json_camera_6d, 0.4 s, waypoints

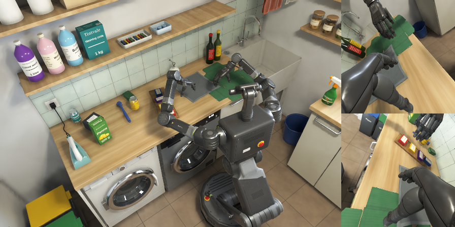R 407 -237 1939, 8 69 72, -95 28 -17, 96, tips 15 -12 123, 21 106 124, 4 106 125, -13 107 122, -28 104 102. L 129 -158 1831, 8 69 71, -83 44 -34, 96, tips 15 12 123, 21 -106 124, 4 -106 125, -13 -107 122, -28 -104 102. Base. Camera 1401, -8 -69 -72
{"right": {"position": [0.407, -0.237, 1.939], "rotation": [0.318, 0.663, -0.678, -0.945, 0.279, -0.170], "gripper": 0.096, "thumb": [0.015, -0.012, 0.123], "index": [0.021, 0.106, 0.124], "middle": [0.004, 0.106, 0.125], "ring": [-0.013, 0.107, 0.122], "little": [-0.028, 0.104, 0.102]}, "left": {"position": [0.129, -0.158, 1.831], "rotation": [0.552, 0.567, -0.611, -0.830, 0.442, -0.339], "gripper": 0.096, "thumb": [0.015, 0.012, 0.123], "index": [0.021, -0.106, 0.124], "middle": [0.004, -0.106, 0.125], "ring": [-0.013, -0.107, 0.122], "little": [-0.028, -0.104, 0.102]}, "base": [0.000, 0.000, 0.000]}

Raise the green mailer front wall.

{"right": {"position": [0.407, -0.237, 1.939], "rotation": [0.318, 0.663, -0.677, -0.945, 0.279, -0.171], "gripper": 0.096, "thumb": [0.015, -0.012, 0.123], "index": [0.021, 0.106, 0.124], "middle": [0.004, 0.106, 0.125], "ring": [-0.013, 0.107, 0.122], "little": [-0.028, 0.104, 0.102]}, "left": {"position": [0.129, -0.158, 1.830], "rotation": [0.552, 0.566, -0.612, -0.830, 0.443, -0.339], "gripper": 0.096, "thumb": [0.015, 0.012, 0.123], "index": [0.021, -0.106, 0.124], "middle": [0.004, -0.106, 0.125], "ring": [-0.013, -0.107, 0.122], "little": [-0.028, -0.104, 0.102]}, "base": [0.012, -0.103, 0.049]}
